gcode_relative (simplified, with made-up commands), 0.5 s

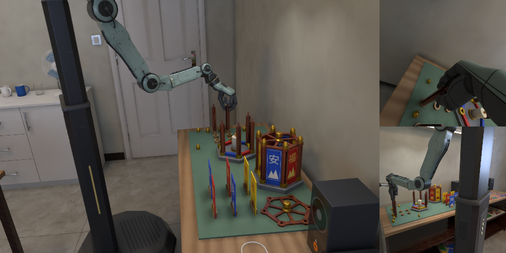R 707 -14 167, 0 0 -100, 80 -60 0, 15, tips 20 38 148, 31 71 150, 8 71 150, -13 49 72. Base. Camera -174 -1520 774, 36 85 -38, 91 -41 -7

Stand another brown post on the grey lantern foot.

G91 G1 X-8.8 Y-10.1 Z67.5 A0.0 B-0.2 C2.7 S0.4
M100 (ring) 0.0 0.8 -2.4
